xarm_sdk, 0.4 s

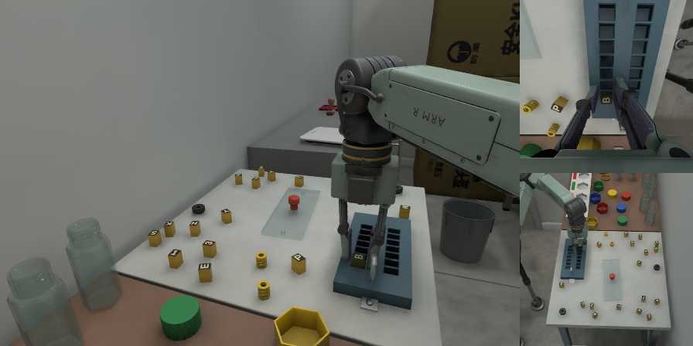R 485 177 37, -1 0 -100, -95 -30 0, 26. Base. Camera 319 585 332, 62 -70 -36, -76 -65 -5
arm.set_servo_cartesian([484.9, 176.7, 37.5, 179.7, 0.1, -72.6])
arm.set_gripper_position(183)
base.move(0.0, 0.0, 0.0)

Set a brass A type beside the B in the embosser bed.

arm.set_servo_cartesian([486.1, 176.1, 60.6, 179.7, 0.1, -72.6])
base.move(-0.2, 0.2, 0.0)
